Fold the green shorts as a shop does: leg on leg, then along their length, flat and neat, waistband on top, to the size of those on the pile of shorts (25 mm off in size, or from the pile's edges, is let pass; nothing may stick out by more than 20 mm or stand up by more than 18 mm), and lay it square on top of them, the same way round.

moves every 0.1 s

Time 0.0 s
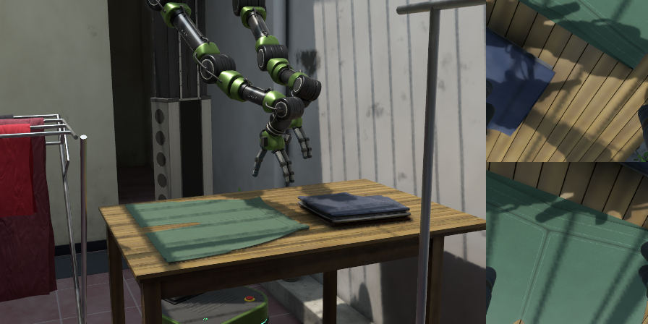C511 R523595701500600500572500430126t500425646i512574647m488574647e477508746 L541581733500600500428500570126t500575645i512426647m488426647e528500801

R499498502 L500499502
R500500499497503498500 L503499503498504498500
R502502493493508495500 L509499502496510494500
R501504490491513493500 L514499502495515491500
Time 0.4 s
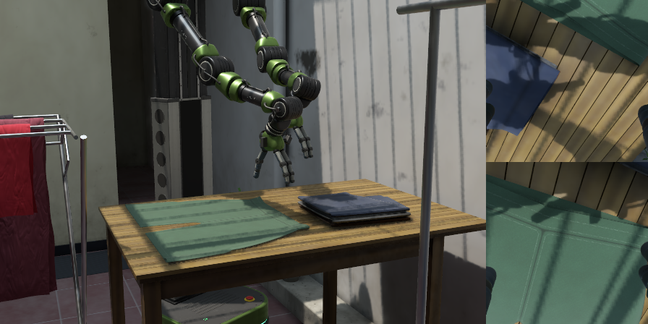C511 R523595700503600496568495427126t500425646i512574647m488574647e476510747 L542581733503600498433504574126t500575645i512426647m488426647e528501802

R498504491492515493500 L516499501495517489500
R495503493494516494500 L517498500495518489500
R493502495496517495500 L517498501496518490500
R493501497497517496500 L517497500496518490500
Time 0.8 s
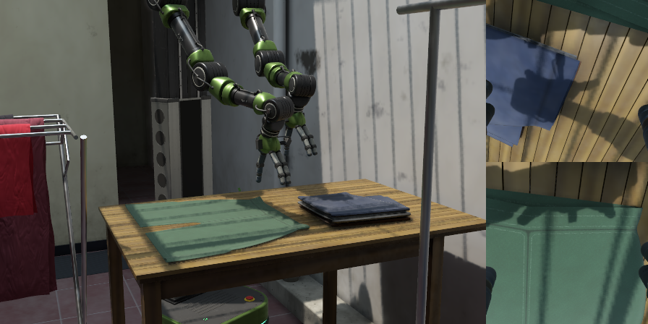C511 R522597697508599488552485416126t500425646i512574647m488574647e470515749 L549580733514598490451516586126t500575645i512426647m488426647e526505805

R493501498497518496500 L516497501497518491500
R493500499498517496500 L515496502498518491500
R492499500499518495500 L514495502498517492500
R491498502500517495500 L512494503499517492500
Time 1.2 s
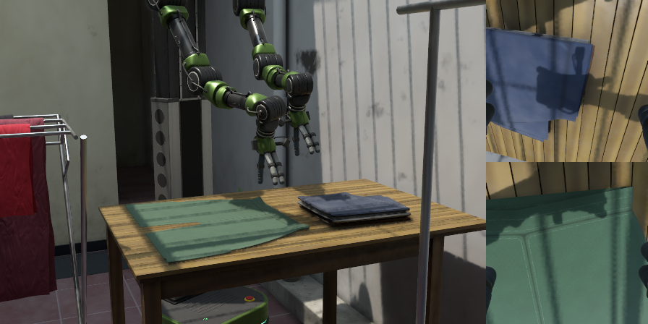C511 R520597696510598484533482407126t500425646i512574647m488574647e465519752 L554579732521596484472522593126t500575645i512426647m488426647e524508808

R490498503500518495500 L511494503499517493500
R490497504501517496500 L510494504500517493500
R490497505502517496500 L510495505501517494500
R490496506502517497500 L508494505501517494500
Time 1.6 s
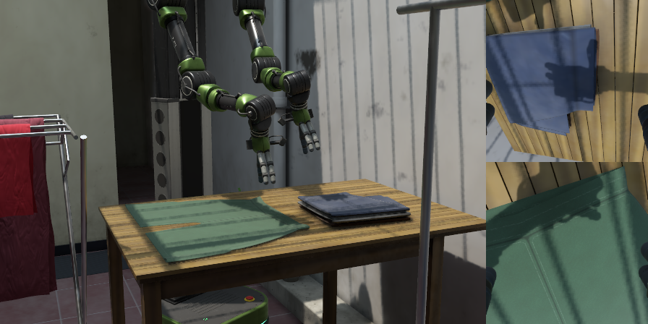C511 R516596697511598483512482402126t500425646i512574647m488574647e459523755 L558578733524595479493523597126t500575645i512426647m488426647e523512811

R489496507502517497500 L507494506502517495500
R489495508503517497500 L506494507502516496500
R488494508503517497500 L505494508502516496500
R488494508503517497500 L504495509502516497500
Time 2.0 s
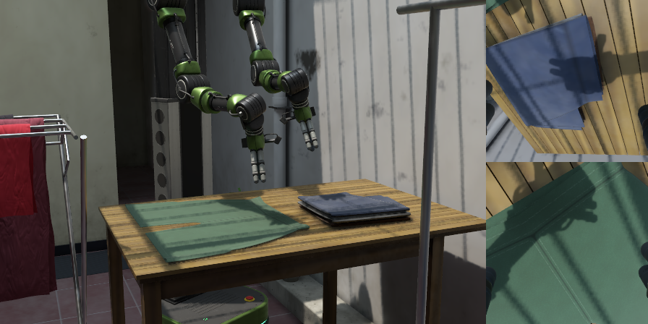C511 R513595699511598484492485401126t500425646i512574647m488574647e454526759 L560576735524594476513521597126t500575645i512426647m488426647e521515814

R488493509503517497500 L503495509503516497500
R487493510504516498500 L501495510504516498500
R486493511504516498500 L500495511504516498500
R485493511504516499500 L499496512504516499500
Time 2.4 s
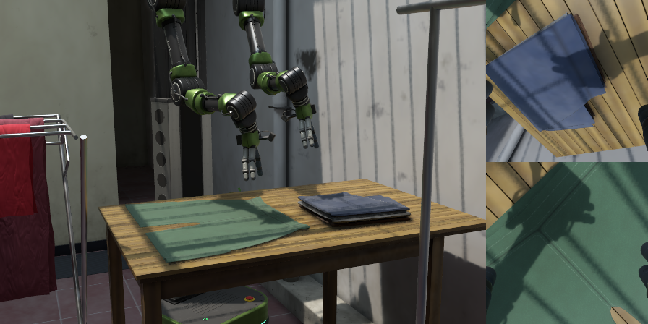C511 R508593702511598486472490404126t500425646i512574647m488574647e449529763 L560574738522595476532516593126t500575645i512426647m488426647e520518818

R484493512504516499500 L498496512504515500500
R484492511504516500500 L497496513504515501500
R483492511504516500500 L496496514504515501500
R483492512503516501500 L495497515504516502500
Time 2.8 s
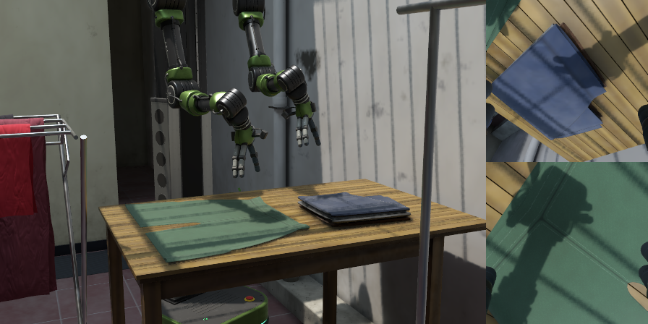C511 R503591705509599489455494411126t500425646i512574647m488574647e444531769 L559573742517596477548512587126t500575645i512426647m488426647e519521822

R482492512503516501500 L493497515505516502500
R481492512503516502500 L492497515505516503500
R481493512503517503500 L490498515505516503500
R480493511503517503500 L489498516504517504500
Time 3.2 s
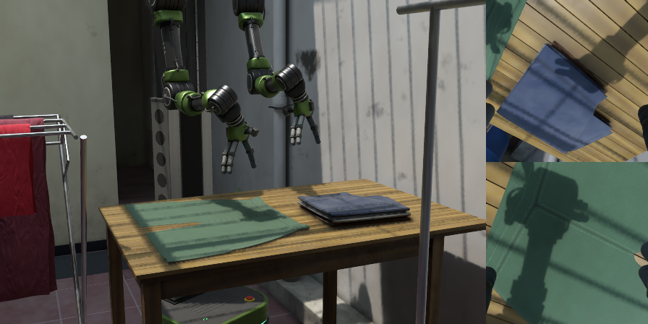C511 R496588709504600491438496421126t500425646i512574647m488574647e440533774 L556573746509598480564509576126t500575645i512426647m488426647e518524827

R480493512502517504500 L489498516504517505500
R484493509501514503500 L492498514503513504500
R490496506 L495499509502508502500
R496498503
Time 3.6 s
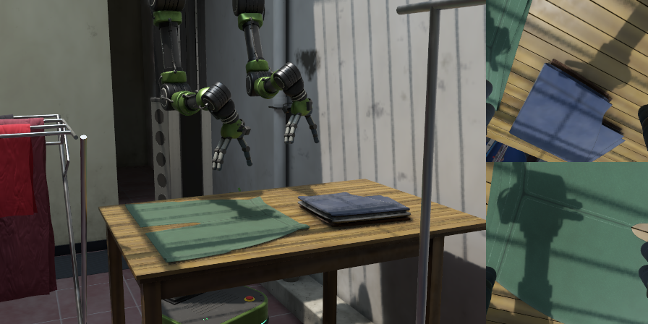C511 R491586712500600492428495431126t500425646i512574647m488574647e436534779 L553572750503598483574510567126t500575645i512426647m488426647e517526831

hold
hold
L500499501
hold
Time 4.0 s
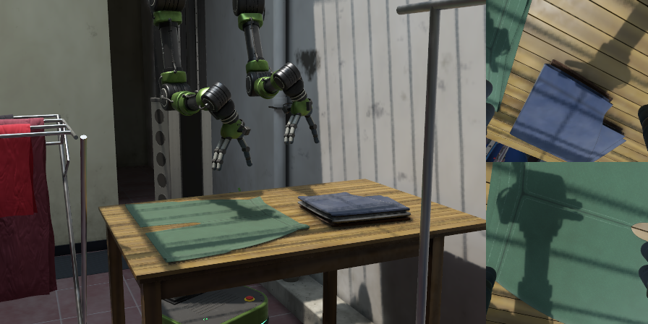C511 R491587711500600492427495431126t500425646i512574647m488574647e436534779 L553572750503598483574510566126t500575645i512426647m488426647e517526831

L500498503
R499498503 L500498503
hold
hold
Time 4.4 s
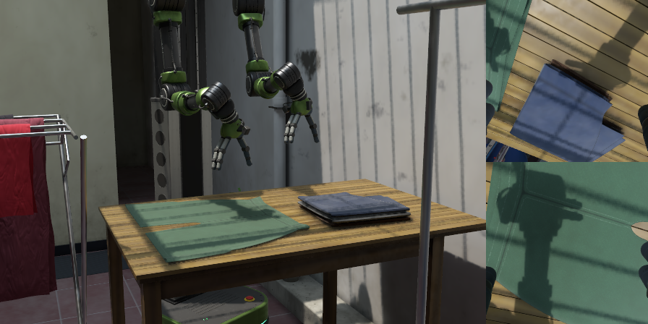C511 R491586712500600492428495431126t500425646i512574647m488574647e436534780 L553572751503598483574510566126t500575645i512426647m488426647e517526832

hold
R499499501500501500500t500501500i500499500m500499500 L499499502500501501500t500499500i500501500m500501500
R495497504501506501500t500509500i500491500m500491500 L497499505502505502500t500491500i500509500m500509500
R489495506502512502500t500512500i500488500m500488500 L495500510503511503500t500488500i500512500m500512500
R484493509502516503500t500511499i500489499m500489499 L494499514503515503500t500489500i500511500m500511500
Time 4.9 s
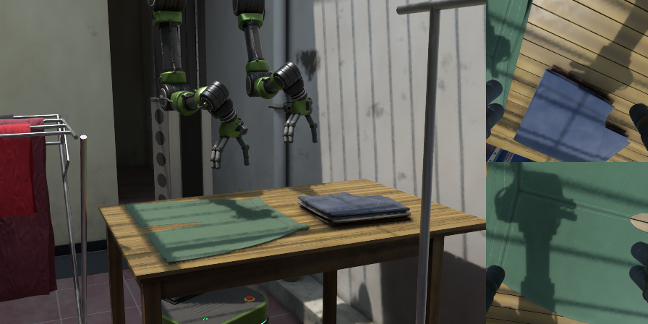C511 R489586712499600494424495435115t500433646i512565647m488565647e435535781 L553572752500599484577510563115t500567646i512434647m488434647e517526832

R481492511502518503500t500510499i500490499m500490499 L494498517503518504500t500489500i500511500m500511500
R481491512502519503500t500511500i500489500m500489500 L495496519503518503500t500489500i500511500m500511500
R482490513501520503500t500512500i500488500m500488500 L496497519503519503500t500489500i500511500m500511500
R482490512501520503500t500512500i500488500m500488500 L497496519503519502500t500489500i500511500m500511500
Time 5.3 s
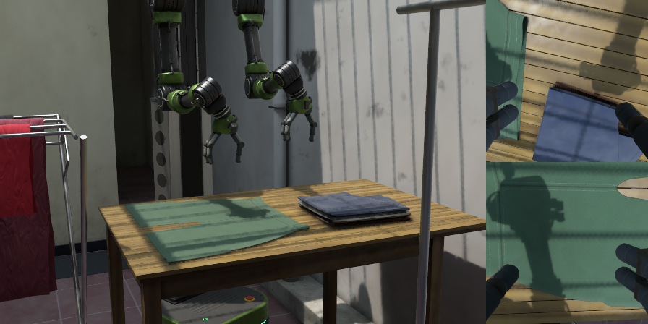C511 R482583717494600497410493456084t500449645i512550647m488550647e432535787 L550571758493599489590511543085t500552646i512449647m488449647e516529838

R483490512501520502500t500512500i500488500m500488500 L498496519503519502500t500489500i500511500m500511500
R483489511501521502500t500512500i500488500m500488500 L499496519502519502500t500489500i500511500m500511500
R484489512501521502500t500503500i500498500m500498500 L500496520502520502500t500489500i500511500m500511500
R484488512501521502500t500512498i500491499m500491499 L501495520502520501500t500496500i500503500m500503500
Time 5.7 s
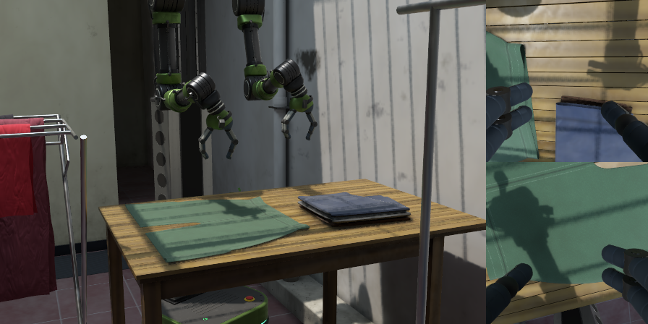C511 R477579720491600500403491479063t500460645i512540647m488540647e429535793 L550570764488599494597512522059t500539646i512462647m488462647e515531844

R485488512500521501500t500502500i500499500m500499500 L501495520501520500500t500487498i500510499m500510499
R485488511500522500500t500512498i500490499m500490499 L502494520501520499500t500497499i500503499m500503499
R485487511500522500500t500500501i500498501m500498501 L502494519501520499500t500488497i500510498m500510498
R486487510500522500500t500507499i500494499m500494499 L502494519501521499500t500503500i500499500m500499500
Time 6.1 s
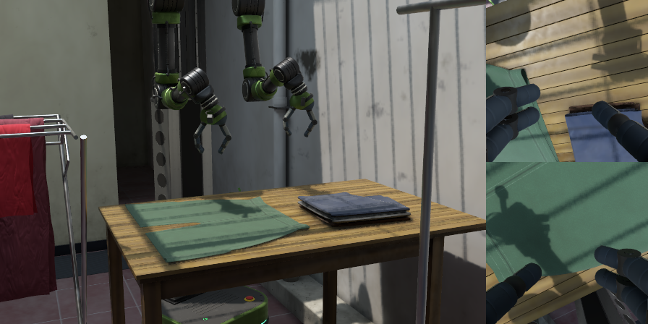C511 R472575724491600503401491505048t500467645i512533646m488533646e426535800 L551568771488599499599512498043t500529644i512469646m488469646e513533850

R486486510500523500500t500496501i500502500m500502500 L503494519501521499500t500504501
R486486509499523500500i500502500m500502500 L503493519500521498500i500496501m500496501
R487485509499523499500 L504492518500521498500
R487484508498523498500 L504492517499521497500
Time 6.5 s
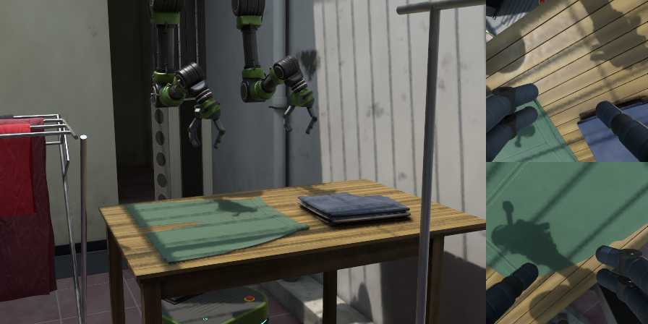C511 R468571726493600505404492528052t500465645i512534646m488534646e423534807 L552566776490599501597510477052t500535645i512466646m488466646e512534857

R487483508498523498500 L504492517499521496500
R487483507497523498500 L503491516498521496500
R487482506497523498500 L502490515498521496500
R487482505497523497500 L502489514498521495500
